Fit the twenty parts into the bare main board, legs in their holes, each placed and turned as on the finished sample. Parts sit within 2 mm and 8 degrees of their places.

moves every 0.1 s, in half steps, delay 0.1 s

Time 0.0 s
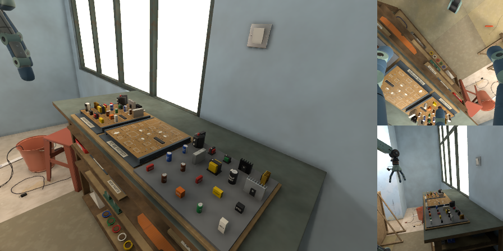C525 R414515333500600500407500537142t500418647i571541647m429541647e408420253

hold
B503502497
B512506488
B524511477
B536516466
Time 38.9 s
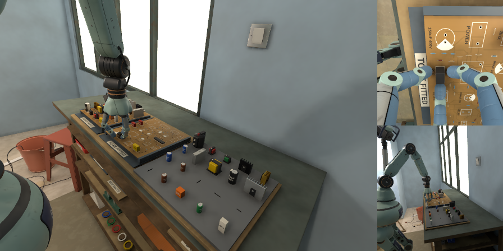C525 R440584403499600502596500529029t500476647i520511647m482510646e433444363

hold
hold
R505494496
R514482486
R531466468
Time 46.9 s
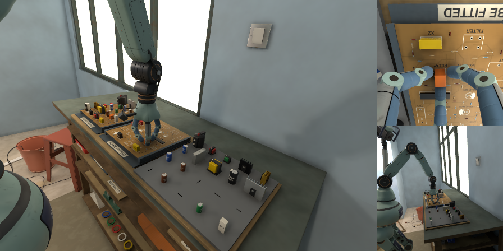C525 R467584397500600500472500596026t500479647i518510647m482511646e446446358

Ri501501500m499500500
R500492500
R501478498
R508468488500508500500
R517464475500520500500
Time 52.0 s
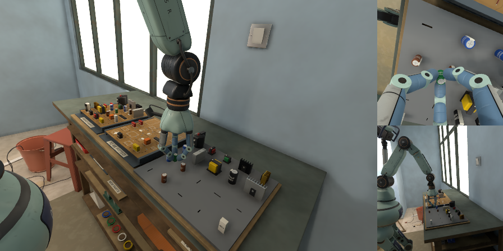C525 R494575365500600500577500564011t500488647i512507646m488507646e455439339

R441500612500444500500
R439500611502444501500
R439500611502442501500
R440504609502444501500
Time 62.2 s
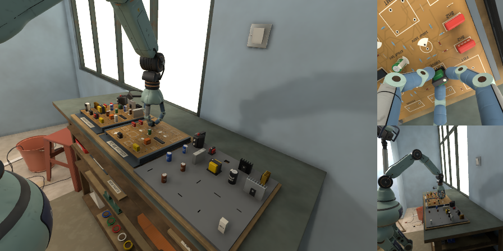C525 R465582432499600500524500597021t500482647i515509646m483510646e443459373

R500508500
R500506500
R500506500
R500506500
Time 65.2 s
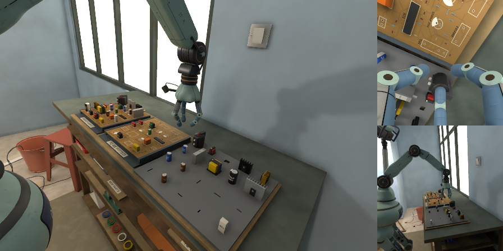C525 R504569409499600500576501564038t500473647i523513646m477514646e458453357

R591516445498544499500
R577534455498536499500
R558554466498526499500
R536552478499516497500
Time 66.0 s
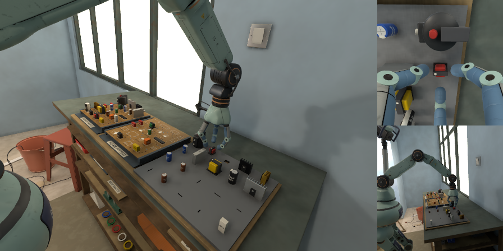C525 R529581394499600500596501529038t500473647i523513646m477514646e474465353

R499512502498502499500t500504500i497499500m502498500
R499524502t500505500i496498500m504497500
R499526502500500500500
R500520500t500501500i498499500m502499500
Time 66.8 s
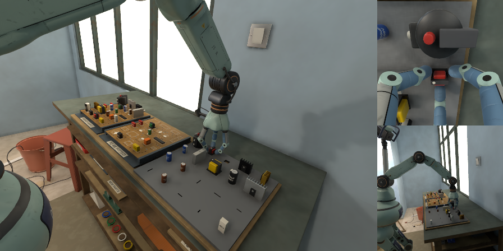C525 R529587395500600500596500528029t500478647i520512646m480511646e475469354

Rt500505500i496498500m504498500
hold
Rt500505500i496497500m504498500
Rt500501500i496497500m504498500
Ri499499500m499500500
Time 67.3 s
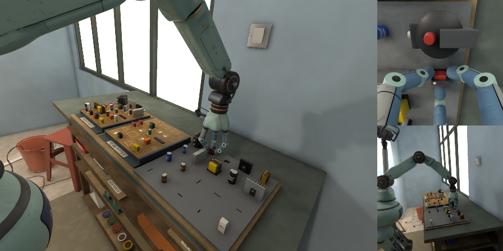C525 R529587395500600500596500529022t500482647i516510646m483510647e475469354

Rt500504498i497498498m504497498
R500498500t500506497i496498497m505497497
R498488499t500505498i496498498m505497498
R494472498500504500500
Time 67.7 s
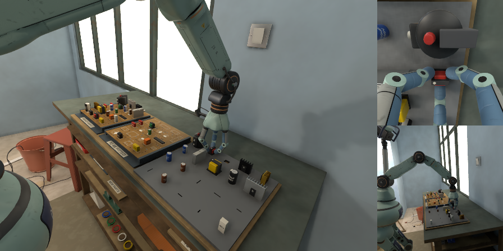C525 R529587395500600500596500529021t500482646i516509646m484509646e475469354

R478448500500514500500
R457430500500524500500
R430434501500538500500
R411454501500552500500
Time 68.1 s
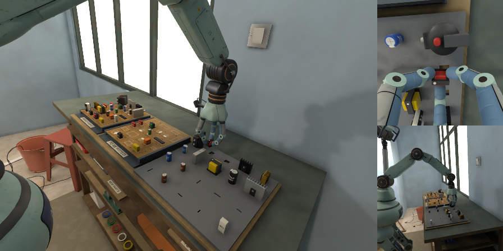C525 R524576395500600500598500519020t500483646i516510646m484509647e470460352

R395474503499562502500
R387490500499564502500
R385498500500568500500i496496498m505497498
R386500502500568500500
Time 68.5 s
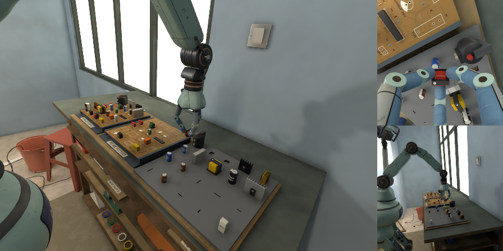C525 R502570395500600500597500476020t500483646i516510646m484509647e457447350

R385500500501568503500
R384502502501568503500
R386504502501566503500
R386510502499566502500
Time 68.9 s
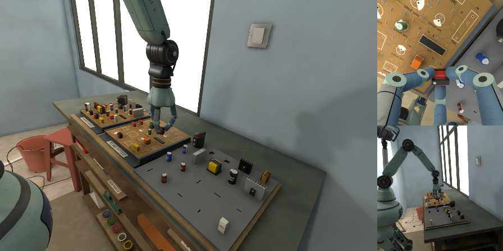C525 R477570395500600500573499432020t500483647i516509646m484509646e445439350

R402530500499558502500
R420548502502550501500
R446546502502534501500
R467532500501520503500
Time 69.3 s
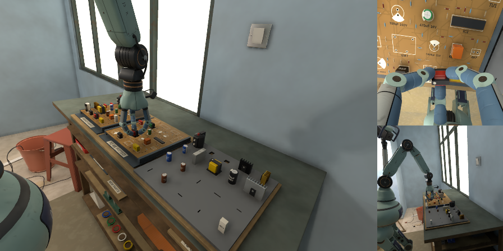C525 R455576395500600500537499407020t500483647i516509646m484509646e438439354

R484518499499510502500
hold
hold
hold
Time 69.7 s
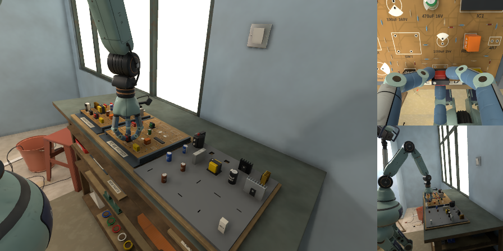C525 R450581396500600499528499404020t500483647i516509646m484509646e437441357

hold
R500502500
R500506500
R500508500
R500508500
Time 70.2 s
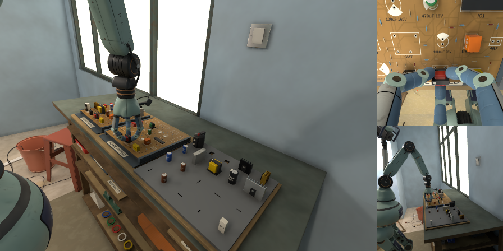C525 R450582396500600499528499404020t500483647i516509646m484509646e437441358

R500506500i495498498
R500506500
R500508500
R500506500
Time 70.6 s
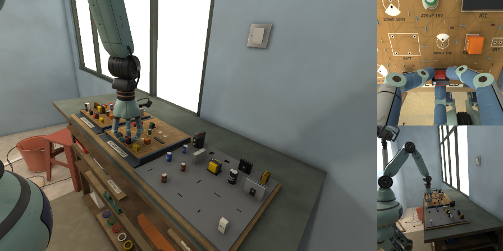C525 R450583396500600499528499404020t500483647i516509646m484509647e438442359

R500502500
hold
R500502500
hold
Rt500502499i498499499m502498499
Rt500499500i500500501m501500500
Rt500498500i502501500m498501500
Rt500496500i504502500m496502500
hold
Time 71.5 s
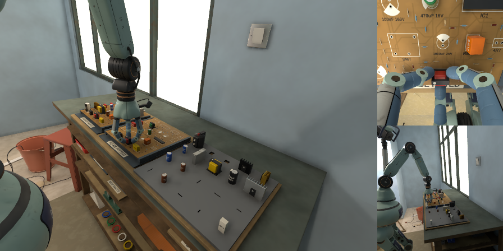C525 R450584396500600499528499404023t500481647i517510647m483510647e438443359

Rt500497500i502501500
Rt500498500
hold
R500492500i501500500
R500480500
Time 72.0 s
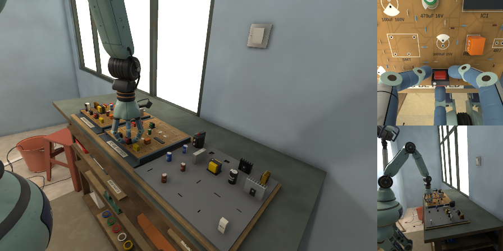C525 R450584396500600499528499404029t500477647i519511646m480512647e438443359

R507468490501496498500
R519458479501492498500
R536460459500486500500
R556478437499478502500
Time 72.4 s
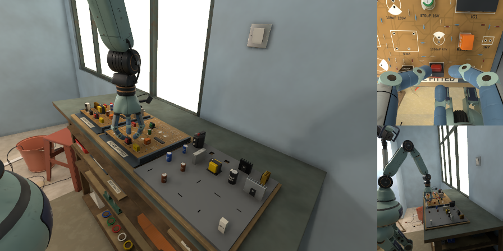C525 R452577394500600500531500405030t500477647i520511646m480512647e437438354

R570492419500472500500
R578498410500468500500
R582500408498466499500
R584500405498466499500
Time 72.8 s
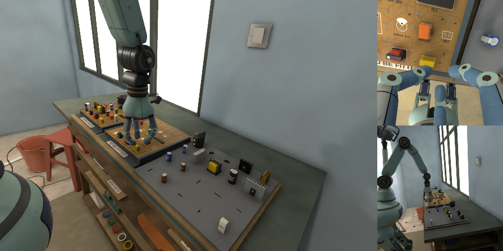C525 R466574377499600501549501413030t500477647i520511646m480512647e442435344

R578508410498468499500
R570522419498470499500
R555532438498476499500
R536532459498484499500
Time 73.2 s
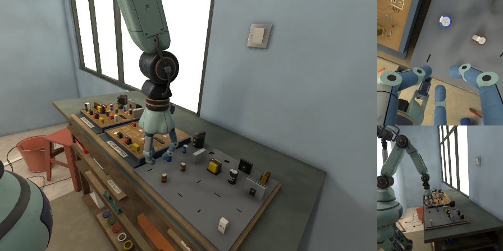C525 R484576358499600501568501427030t500477647i520512646m480512647e452435336

R519524479
R507512493
R501502498
hold
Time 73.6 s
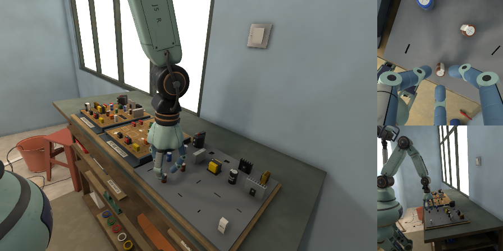C525 R489581352499600500573501432030t500477647i520512646m480512647e458439335

hold
R500512500t500502499i498499499m502499499
R500522500
R502524501t500501500
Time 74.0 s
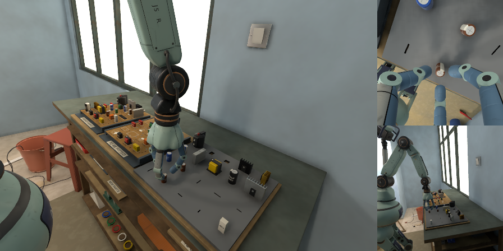C525 R489582352499600500573500432030t500477646i520511646m481511646e459439336

R500518500
R500510500
R500504500
Rt500501500
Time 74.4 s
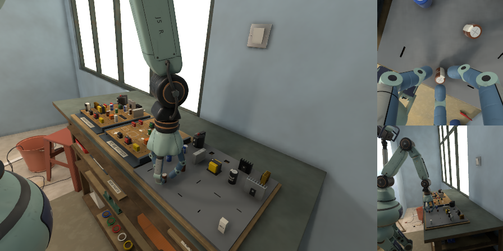C525 R489586352499600500573500432027t500478646i519511646m482511646e461442337

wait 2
Rm501499500
Rt500504500i498499501m503498501
hold
Rt500504500i497499501m503498501
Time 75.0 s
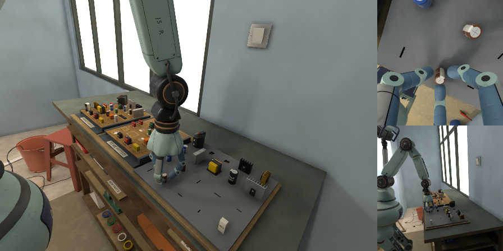C525 R489586352499600500573500432023t500481646i518510646m483510646e461442337

Rt500504500i496498500m504498500
Rt500504500i496497500m505497500
Rt500504500i496497500m505497500
Rt500505500i496497500m505497500
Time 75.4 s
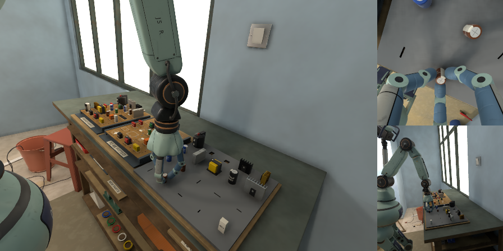C525 R489586352499600500573500432014t500486647i514508647m487507647e461442337

Rt500501499i498499499m502499498
Rt500503498i495498497m505497496
hold
R500494500i496498498m505497498
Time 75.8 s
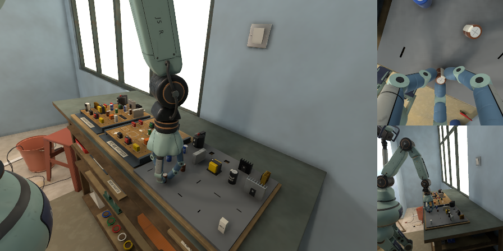C525 R489586352499600500573500432012t500486646i513507647m488507647e461442337

R499482502
R494462508
R485440526
R472428549
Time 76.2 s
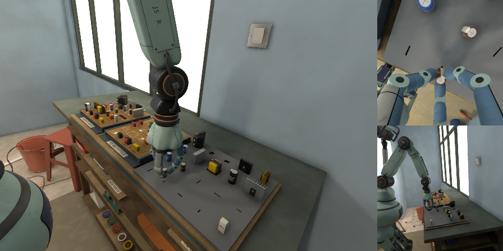C525 R488580353500600500573500432012t500486646i513507646m488507647e458439336

R456436577
R447456599
R441478612
R436496616
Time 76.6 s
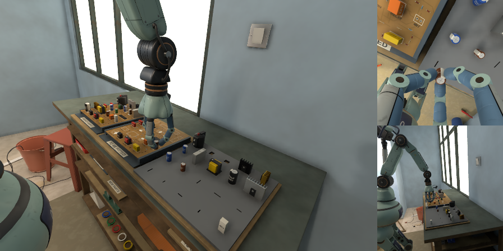C525 R478568371500600499573499432012t500486646i513507646m488507647e445432337

R436510616
R439526611
R447548595
R460556572
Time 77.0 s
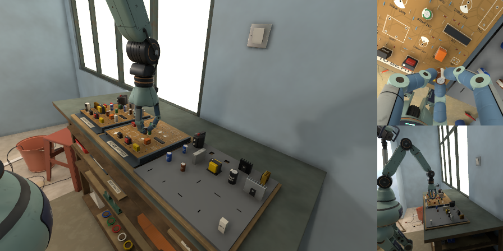C525 R464572395500600499573499432012t500486646i513507646m488507647e440437349

R476546544
R488530521
hold
R500504500
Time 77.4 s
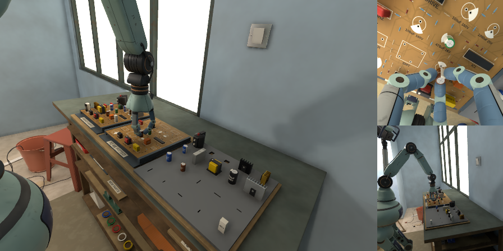C525 R460580404500600499573499432012t500486646i513507646m488507647e441444360

hold
hold
hold
R499504502497498501500
R499506502496498499500
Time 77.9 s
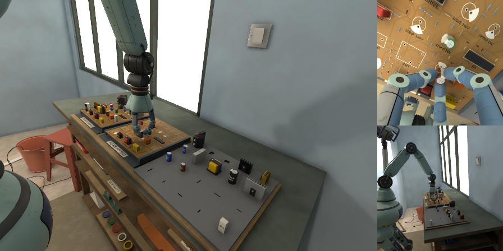C525 R460580404500600499573500432012t500486646i513507646m488507647e441445360

R499508502
R500508500
R500508500
R500506500
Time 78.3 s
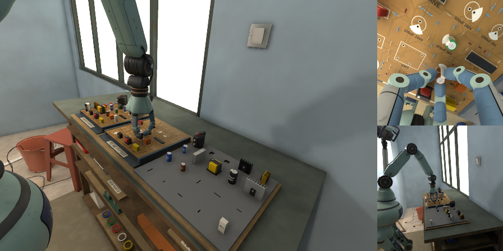C525 R459582404500600498574498433012t500486646i513507646m488507647e441446361

R500506500
R500506500
R500504500
hold
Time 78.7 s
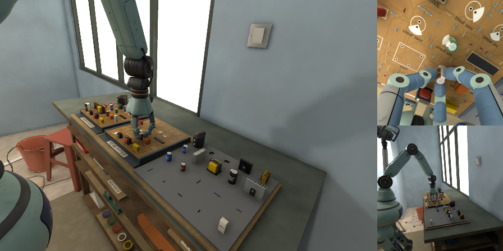C525 R459583404500600498574498433012t500486646i513507646m488507647e441447362

hold
Rt500502499i498498499m503498499
Rt500501500i499500500m501500500
Rt500498500i502501500m498501500
Rt500496500i504502500m496502500
Rt500491500i508504500m492505500
Ri506504500m493504499
Rt500495500i503502500
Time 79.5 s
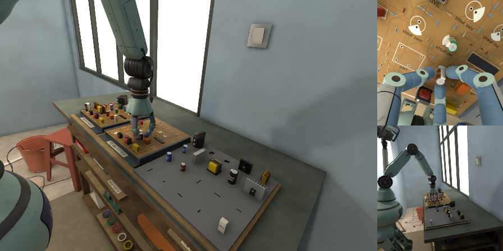C525 R459583404500600498574498433024t500480647i518510646m483510647e441447362

Ri501501500m498501500
R500494500
R500482500
R506470494
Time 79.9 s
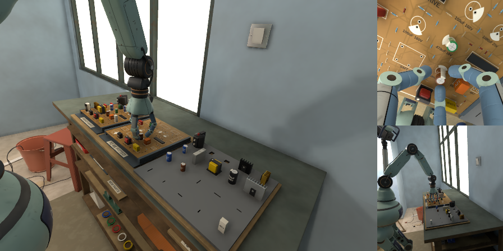C525 R459582404500600498574498433030t500477646i520511647m480512647e441447362

R519462482
R538466465500498500500
R559482448
R577496434
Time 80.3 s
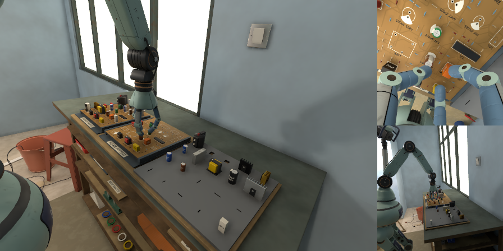C525 R465575399500600498574499433030t500477646i520511647m480512647e441442356

R587500423502500501500
R590500418
R594500416501498498500
R589504420
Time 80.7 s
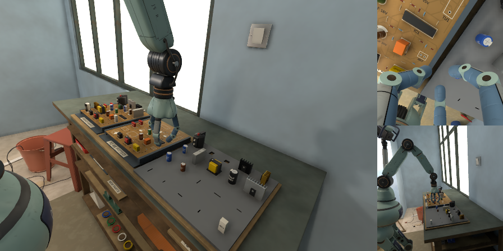C525 R485575382499600499575500433030t500477646i520512647m480512647e450440347

R578516429
R561526447
R540528464
R523522479
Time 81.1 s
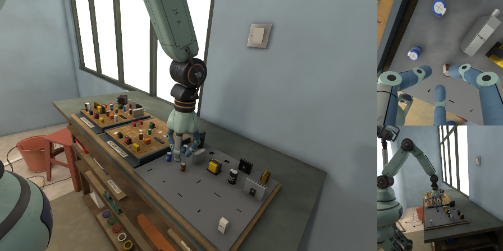C525 R500579368499600500575500434030t500477646i520512647m480512647e460443341

R508512491
hold
hold
hold
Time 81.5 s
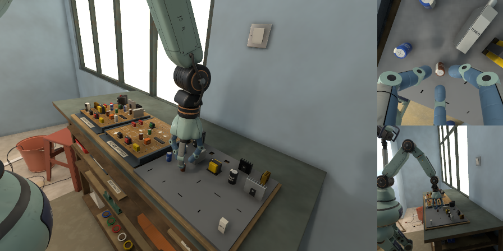C525 R502581366500600500575500434030t500477646i520512647m480512647e463445341

R502512501t500501500i498499500m502499499
R502522501m503499499
R499524502m502499499
R499518502t500501500m502499500
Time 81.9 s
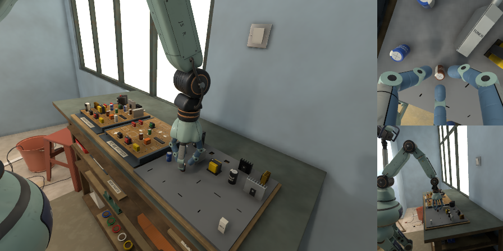C525 R502584366500600499575500434028t500478646i519511647m481511646e464447342

R500512500i498499500
Rt500501500
Rt500503500m501499500
Rt500501500
Rt500505500i496498500m504498500
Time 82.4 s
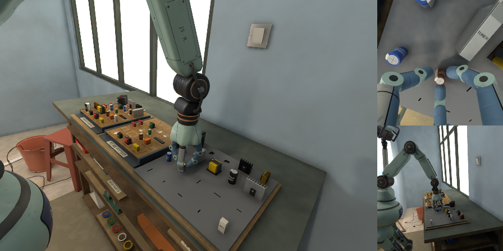C525 R502587366500600499575500434024t500480646i517510647m483510646e465448343

hold
Rt500505500i496498500m504498500
Rt500505500i496497500m504498500
Rt500505500i496497500m504498500
